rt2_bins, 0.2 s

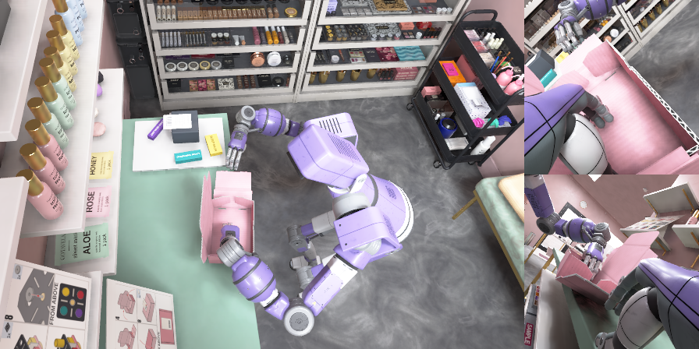R 405 -277 857, 27 61 -75, 30 69 66, 32, tips 15 24 124, 21 70 126, 4 71 125, -13 71 121. L 468 50 836, 7 -2 -100, 17 99 -1, 80, tips 15 1 124, 21 -94 125, 4 -94 125, -12 -95 122. Base. Camera 566 588 2180, -17 -51 -84, -98 18 8

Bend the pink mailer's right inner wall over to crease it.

0 128 129 126 129 128 128 172 128 128 128 128 128 128 128 128 128 128 128 128 128 128 128 128 128 128 41 128 128 128 128 128 129 128 128 128 128 128 128 128 128 128
